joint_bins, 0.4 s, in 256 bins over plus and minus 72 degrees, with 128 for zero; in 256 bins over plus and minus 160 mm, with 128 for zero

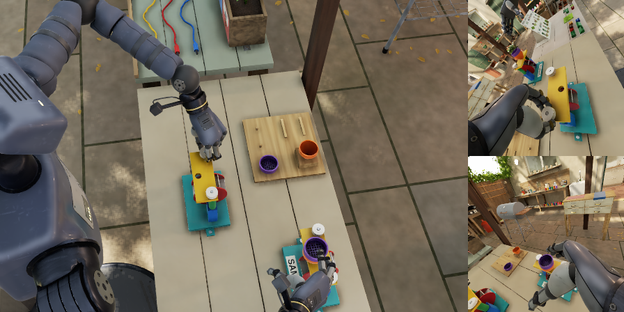R joints 16 80 -28 116 -84 27 -140, 500 -262 303, 7 76 -64, 100 -9 0, 96, tips 15 -12 123, 21 106 124, 4 106 125, -13 107 122, -28 104 102. L joints 84 56 -108 108 101 -37 -38, 456 156 174, 0 1 -100, -20 98 1, 22, tips 16 -28 124, 24 -66 125, 6 -64 125, -10 -42 56, -22 -41 51. Torso joints 791. Base. Camera 189 -553 1403, 23 46 -86, 91 -41 2

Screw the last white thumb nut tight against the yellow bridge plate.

128 128 128 128 128 128 128 255 128 128 128 128 128 128 128 128 128 128 128 128 128 128 128 119 110 144 101 154 77 50 18 128 128 128 128 128 128 128 128 128 128 128 128 128 128 128 128 128 128 128
